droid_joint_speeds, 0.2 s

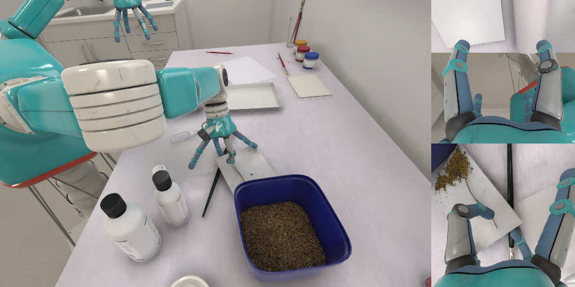R joints 94 100 -101 117 -92 88 145, 347 -518 24, -18 -33 -93, 30 88 -37, 40, tips 0 -27 111, 96 0 109, 0 27 111, -95 0 110. L joints 128 26 -76 72 -59 99 -14, 417 -36 262, 0 0 -100, 0 -100 0, 126, tips 0 73 123, 73 0 123, 0 -73 123, -73 0 123. Torso joints 288. Camera 88 -803 444, 46 57 -68, 72 -69 -8

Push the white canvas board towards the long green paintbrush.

[0.00, 0.00, 0.00, 0.00, 0.00, 0.00, 0.00, 0.69, 0.000, 0.000, 0.000, 0.000, 0.000, 0.000, 0.000, 0.000, 0.000, 0.000, 0.000, 0.000, 0.00, 0.00, 0.00, 0.00, 0.00, 0.00, 0.00, 0.00, 0.000, 0.000, 0.000, 0.000, 0.000, 0.000, 0.000, 0.000, 0.000, 0.000, 0.000, 0.000, 0.000]
